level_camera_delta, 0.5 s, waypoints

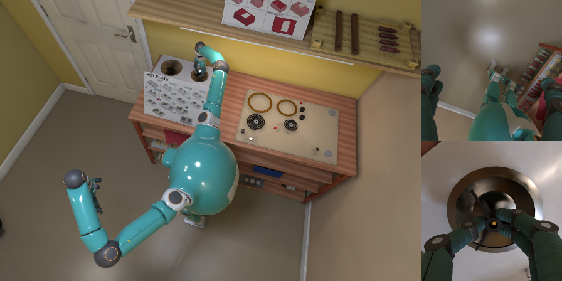R -38 1366 1272, -4 100 -1, 72 2 -70, 11, tips 0 -15 145, 12 13 145, -12 14 147. L -472 1116 292, 0 100 0, -15 0 99, 126, tips 0 75 145, 12 -74 147, -12 -74 147. Base. Camera 2313, 3 89 46, 100 -3 0

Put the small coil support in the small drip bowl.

R500513500500500500489t500506498i500497499m500496499 B500500500
